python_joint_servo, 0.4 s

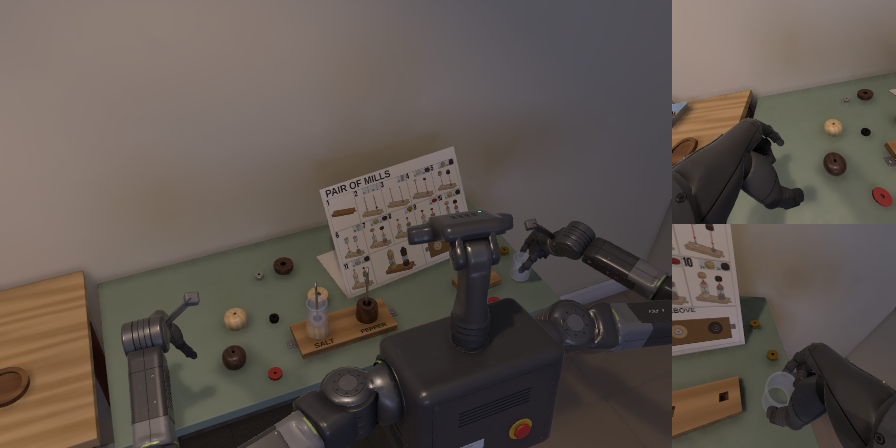R joints 127 106 -119 128 -121 58 -108, 412 -426 61, 23 32 -92, 82 -57 1, 31, tips 15 12 125, 15 74 125, 6 43 71, -9 40 63, -21 39 57. L joints 92 110 -69 115 102 -62 30, 371 472 175, 11 -37 -92, -96 -30 0, 47, tips 15 -4 124, 15 -89 125, 7 -43 74, -10 -40 66, -21 -39 59. Torso joints 203. Base. Camera -531 452 1164, 73 -27 -63, -36 -93 -2
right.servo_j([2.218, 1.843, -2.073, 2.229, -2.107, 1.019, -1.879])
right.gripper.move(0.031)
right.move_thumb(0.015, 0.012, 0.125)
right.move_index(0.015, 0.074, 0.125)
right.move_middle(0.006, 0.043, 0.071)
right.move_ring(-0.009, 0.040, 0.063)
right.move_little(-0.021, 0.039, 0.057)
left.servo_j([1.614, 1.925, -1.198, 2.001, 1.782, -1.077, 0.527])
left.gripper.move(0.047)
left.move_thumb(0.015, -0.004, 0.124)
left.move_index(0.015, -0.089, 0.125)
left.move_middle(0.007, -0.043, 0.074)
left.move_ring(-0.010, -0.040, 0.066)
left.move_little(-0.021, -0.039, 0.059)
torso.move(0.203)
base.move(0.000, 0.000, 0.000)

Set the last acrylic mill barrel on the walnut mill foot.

right.servo_j([2.258, 1.703, -1.937, 2.280, -1.999, 1.187, -1.774])
right.gripper.move(0.016)
right.move_thumb(0.015, 0.025, 0.124)
right.move_index(0.016, 0.061, 0.123)
right.move_middle(0.007, 0.043, 0.066)
right.move_ring(-0.010, 0.040, 0.058)
right.move_little(-0.021, 0.039, 0.053)
left.move_index(0.015, -0.090, 0.125)
